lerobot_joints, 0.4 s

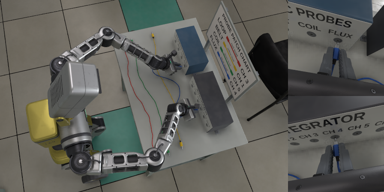R joints 84 17 -103 68 -134 51 72, 672 -80 68, 71 2 -71, 3 -100 0, 14. L joints 77 35 -93 76 -143 46 66, 675 197 65, 76 -1 -65, -1 -100 0, 14. Torso joints 426. Base. Camera 208 -397 1444, 15 32 -94, 95 -30 5
{"right_j1.pos": 84.2, "right_j2.pos": 17.0, "right_j3.pos": -103.5, "right_j4.pos": 68.5, "right_j5.pos": -134.4, "right_j6.pos": 51.1, "right_j7.pos": 72.5, "right_grip.pos": 12, "left_j1.pos": 76.9, "left_j2.pos": 34.6, "left_j3.pos": -93.5, "left_j4.pos": 76.4, "left_j5.pos": -143.1, "left_j6.pos": 46.3, "left_j7.pos": 65.6, "left_grip.pos": 12, "t1.pos": 425.9, "forward.pos": 0.0, "left.pos": 0.0, "turn_left.pos": 0.0}

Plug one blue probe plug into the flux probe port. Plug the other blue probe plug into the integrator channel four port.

{"right_j1.pos": 83.2, "right_j2.pos": 13.7, "right_j3.pos": -102.7, "right_j4.pos": 60.2, "right_j5.pos": -131.3, "right_j6.pos": 48.0, "right_j7.pos": 67.3, "right_grip.pos": 0, "left_j1.pos": 77.1, "left_j2.pos": 31.0, "left_j3.pos": -93.2, "left_j4.pos": 68.7, "left_j5.pos": -139.8, "left_j6.pos": 43.4, "left_j7.pos": 61.4, "left_grip.pos": 0, "t1.pos": 425.9, "forward.pos": -0.3, "left.pos": 0.0, "turn_left.pos": 0.0}
